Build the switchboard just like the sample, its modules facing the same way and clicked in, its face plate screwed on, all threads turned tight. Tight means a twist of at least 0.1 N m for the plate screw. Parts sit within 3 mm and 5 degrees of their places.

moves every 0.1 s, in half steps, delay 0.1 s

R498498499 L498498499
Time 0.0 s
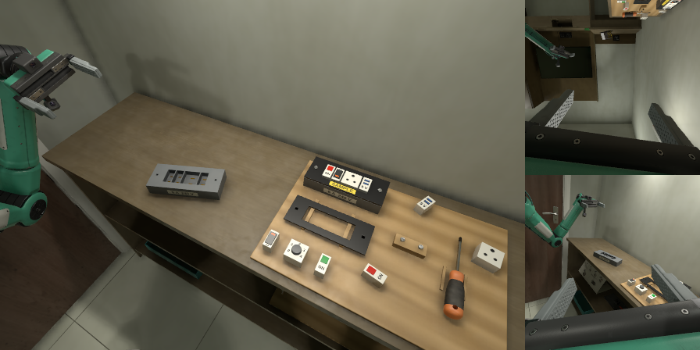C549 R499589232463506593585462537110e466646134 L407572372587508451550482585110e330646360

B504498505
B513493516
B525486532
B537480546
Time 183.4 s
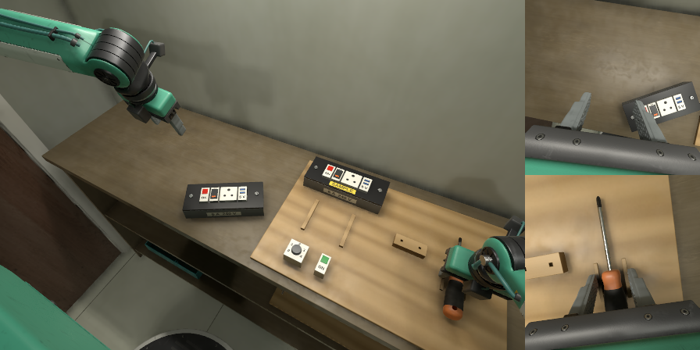C549 R598653309513596525587501450044e574573207 L441605385506594534587511452062e346538380

R497482500500500497500
R499460502
R501432506499500494500
R505406509498502490500
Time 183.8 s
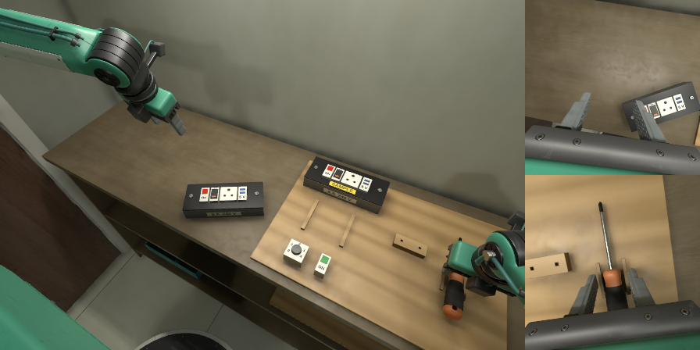C549 R598647309514596524587500450044e574573206 L441605385506594534587511452062e346538380

R510392513496502486500
R511394515494502482500e502468517
R510410513495502481500e502470520
R508430509496502486500
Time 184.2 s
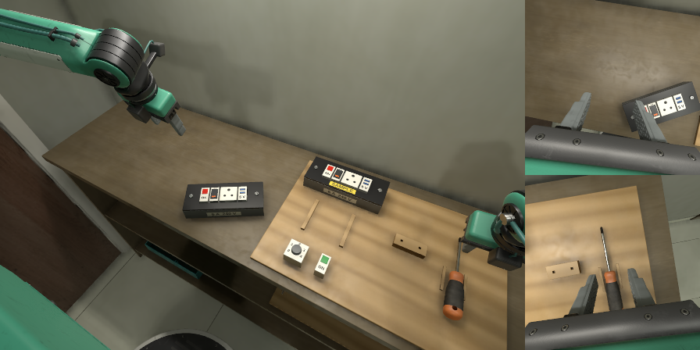C549 R600625312526594522585488449044e574568207 L441605385506594534587511452062e346539380

R505458504498502493500
hold
hold
hold
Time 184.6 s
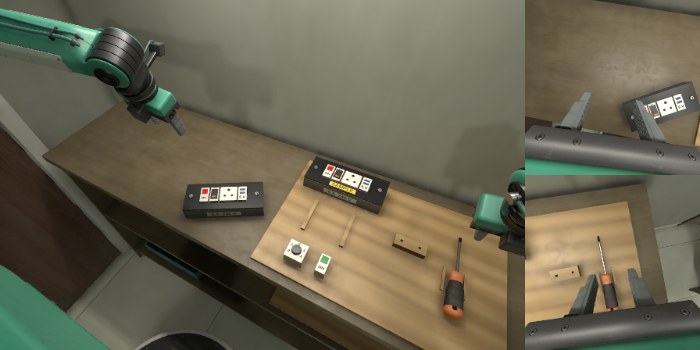C549 R601618313530593520584484448044e574566209 L441605385506594534587511452062e346539380

R496498499
hold
hold
hold
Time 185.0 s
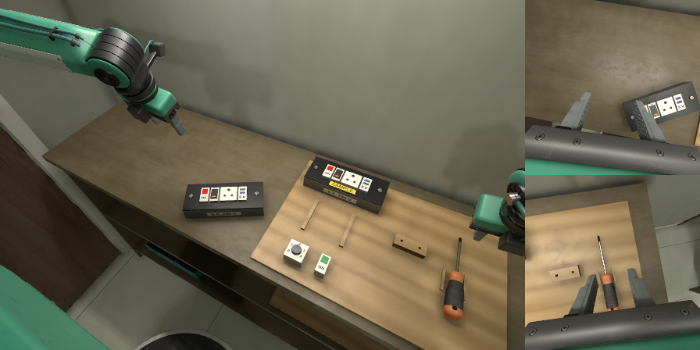C549 R601618313530593520584484449044e574566209 L441605385506594534587511452062e346539380

hold
hold
hold
hold
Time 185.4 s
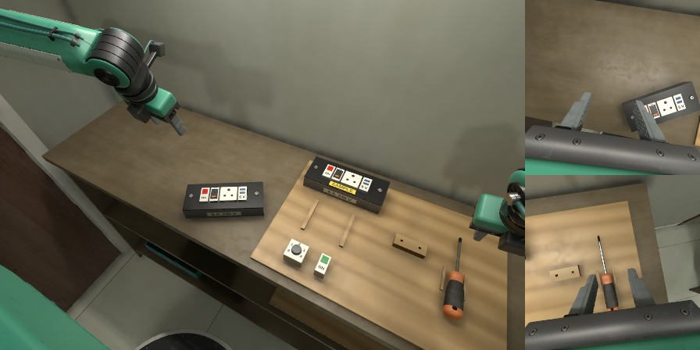C549 R601618313530593520584484449044e574566209 L441605385506594534587511452062e346539380

hold
hold
hold
hold
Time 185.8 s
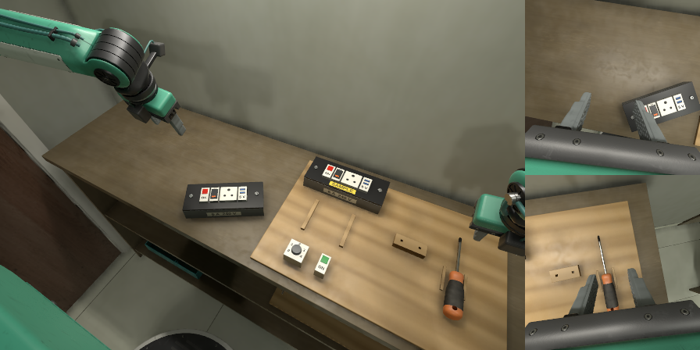C549 R601618313530593520584484449044e574566209 L441605385506594534587511452062e346539380

done
